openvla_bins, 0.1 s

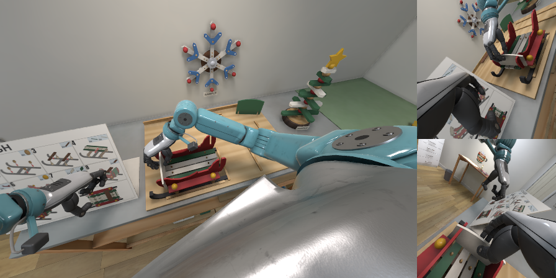R -175 92 510, -7 70 71, -95 16 -26, 16, tips 15 32 123, 23 63 125, 7 64 125. L -328 167 411, 1 62 79, -18 78 -60, 27, tips 16 -18 107, 16 -76 108, 6 -43 74. Base. Head -35 52. Camera 593, 0 -62 -79

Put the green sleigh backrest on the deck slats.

128 127 127 128 128 128 54 128 127 128 128 129 128 128 128 128 128 128 128 128 128 128 71 128 128 128 128 128 128 128 128 128 128 128 128 128 128
